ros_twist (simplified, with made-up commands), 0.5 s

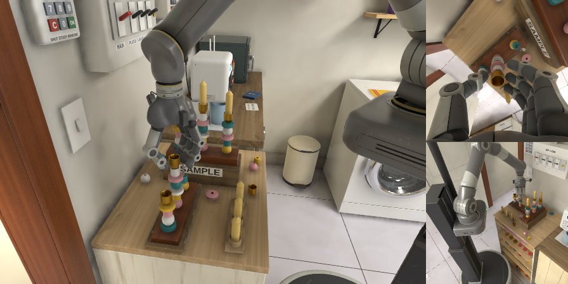R 453 415 190, 0 0 -100, -6 -100 0, 36, tips 0 -31 176, 30 28 178, 0 29 178, -30 28 178. Base. Camera -44 728 564, 65 -59 -48, -66 -75 2

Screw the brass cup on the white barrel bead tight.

twist: {linear: {x: -0.003, y: -0.003, z: 0.001}, angular: {x: -0.01, y: -0.01, z: 2.11}}
gripper: {position: 0.036}
thumb: {thumb_x: 0.000, thumb_y: 0.000, thumb_z: 0.000}
index: {index_x: 0.000, index_y: 0.000, index_z: 0.000}
middle: {middle_x: 0.000, middle_y: 0.000, middle_z: 0.000}
ring: {ring_x: 0.000, ring_y: 0.000, ring_z: 0.000}
cmd_vel: {linear: {x: 0.000, y: 0.000}, angular: {z: 0.000}}
